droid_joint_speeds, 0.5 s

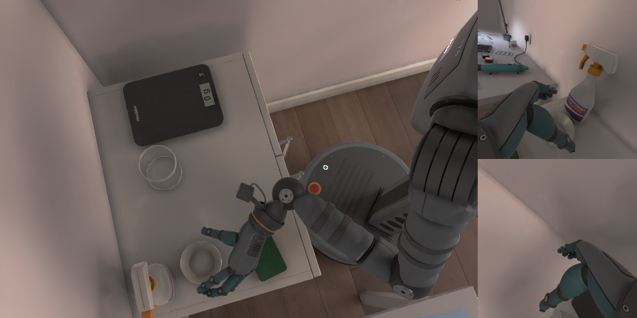R joints 35 21 -23 104 -121 43 -109, 536 15 365, 10 99 -8, 99 -10 -4, 96, tips 15 -12 123, 21 106 124, 4 106 125, -13 107 122, -28 104 102. L joints -24 24 2 115 -43 -84 146, 318 449 88, 65 46 -61, 48 -87 -13, 96, tips 15 12 123, 21 -106 124, 4 -106 125, -13 -107 122, -28 -104 102. Torso joints 753. Camera 231 445 985, 14 -23 -96, -87 -49 -1

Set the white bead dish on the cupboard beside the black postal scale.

[0.00, 0.00, 0.00, 0.00, 0.00, 0.00, 0.00, 0.00, 0.000, 0.000, 0.000, 0.000, 0.000, 0.000, 0.000, 0.000, 0.000, 0.000, 0.000, 0.000, 0.000, 0.000, 0.000, 0.24, -0.01, -0.10, -0.57, -0.06, 0.25, 0.24, 0.00, 0.000, 0.000, 0.000, 0.000, 0.000, 0.000, 0.000, 0.000, 0.000, 0.000, 0.000, 0.000, 0.000, 0.000, 0.000, 0.001]
